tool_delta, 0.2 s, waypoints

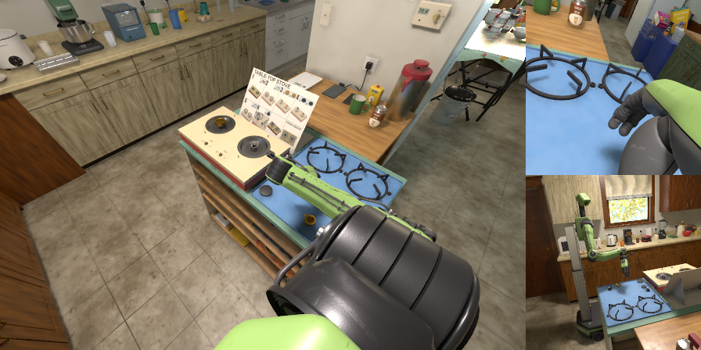R 141 644 504, 0 97 23, 94 -8 33, 70, tips 15 4 124, 23 89 126, 7 90 126, -10 40 66. Base. Head -45 50. Camera 1632, 0 76 64, 100 0 0

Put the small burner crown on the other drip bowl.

R501499501500500500499t500499500i500500500m500500500r499500500
